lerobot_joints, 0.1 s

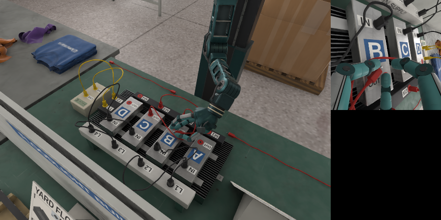R joints -34 0 99 -30 -65 139, 473 58 132, 44 -69 -57, -58 -71 41, 23, tips 0 -20 152, 17 10 153, -17 10 153. Torso joints 811. Base. Camera 902 279 769, -57 -36 -74, -56 83 3
{"j1.pos": -33.9, "j2.pos": 0.4, "j3.pos": 99.1, "j4.pos": -30.3, "j5.pos": -65.0, "j6.pos": 139.0, "grip.pos": 16, "thumb_x.pos": 0.0, "thumb_y.pos": -19.9, "thumb_z.pos": 152.3, "index_x.pos": 17.4, "index_y.pos": 10.0, "index_z.pos": 152.6, "middle_x.pos": -17.0, "middle_y.pos": 9.8, "middle_z.pos": 152.9, "t1.pos": 810.9, "forward.pos": 0.0, "left.pos": 0.0, "turn_left.pos": 0.0}

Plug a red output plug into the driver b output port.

{"j1.pos": -35.7, "j2.pos": 0.4, "j3.pos": 98.3, "j4.pos": -31.4, "j5.pos": -65.2, "j6.pos": 141.1, "grip.pos": 16, "thumb_x.pos": 0.0, "thumb_y.pos": -19.9, "thumb_z.pos": 152.4, "index_x.pos": 17.1, "index_y.pos": 9.5, "index_z.pos": 152.6, "middle_x.pos": -16.9, "middle_y.pos": 10.2, "middle_z.pos": 152.9, "t1.pos": 810.9, "forward.pos": 0.0, "left.pos": 0.0, "turn_left.pos": 0.0}
